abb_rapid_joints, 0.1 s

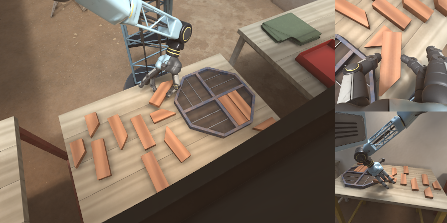R joints 29 86 35 135 36 -85 73, 488 -15 889, 44 -38 -82, -63 -77 2, 49, tips 0 -37 176, 30 99 175, 0 35 178, -30 99 175. Torso joints 788. Base. Camera 983 -105 1586, -47 12 -88, 22 97 1
MoveAbsJ [29.1,86.2,34.9,135.1,35.8,-85.3,72.9], vmax, fine, tool0;
g_MoveTo 49.1;
Set_thumb [0.0,-37.5,175.6];
Set_index [30.3,99.2,174.9];
Set_middle [0.0,34.9,177.8];
Set_ring [-30.3,99.3,174.9];
Set_torso [787.9];
Set_base [0.0,0.0,0.0];

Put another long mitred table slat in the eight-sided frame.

MoveAbsJ [26.3,85.7,33.2,136.6,30.7,-84.1,69.2], vmax, fine, tool0;
g_MoveTo 34.1;
Set_thumb [0.0,-9.9,166.8];
Set_index [30.3,99.1,175.1];
Set_middle [0.0,-5.2,161.9];
Set_ring [-30.3,99.1,175.0];
Set_base [0.1,0.0,0.0];
